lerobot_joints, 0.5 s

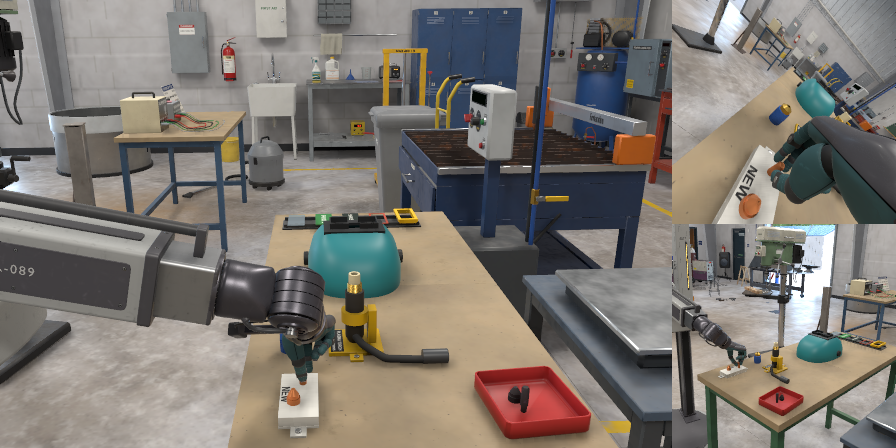R joints -14 77 49 46 -76 -99, 519 262 49, 3 15 -99, -18 97 14, 7, tips 16 37 122, 24 60 122, 7 56 123, -8 31 79, -18 32 70. Torso joints 699. Camera 731 -547 553, -18 94 -30, 98 19 -1
{"j1.pos": -14.2, "j2.pos": 77.2, "j3.pos": 48.8, "j4.pos": 46.5, "j5.pos": -76.2, "j6.pos": -98.5, "grip.pos": 7, "thumb_x.pos": 15.5, "thumb_y.pos": 36.6, "thumb_z.pos": 121.9, "index_x.pos": 23.7, "index_y.pos": 60.1, "index_z.pos": 121.9, "middle_x.pos": 6.6, "middle_y.pos": 56.1, "middle_z.pos": 123.3, "ring_x.pos": -8.4, "ring_y.pos": 31.3, "ring_z.pos": 78.5, "little_x.pos": -18.2, "little_y.pos": 32.0, "little_z.pos": 70.5, "t1.pos": 699.2}

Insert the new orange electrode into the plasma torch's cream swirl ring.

{"j1.pos": -14.2, "j2.pos": 77.2, "j3.pos": 48.7, "j4.pos": 46.5, "j5.pos": -76.2, "j6.pos": -98.5, "grip.pos": 8, "thumb_x.pos": 15.5, "thumb_y.pos": 35.3, "thumb_z.pos": 121.7, "index_x.pos": 23.8, "index_y.pos": 58.2, "index_z.pos": 121.6, "middle_x.pos": 6.6, "middle_y.pos": 57.1, "middle_z.pos": 123.3, "ring_x.pos": -8.4, "ring_y.pos": 31.2, "ring_z.pos": 78.4, "little_x.pos": -17.7, "little_y.pos": 32.3, "little_z.pos": 70.6, "t1.pos": 699.2}
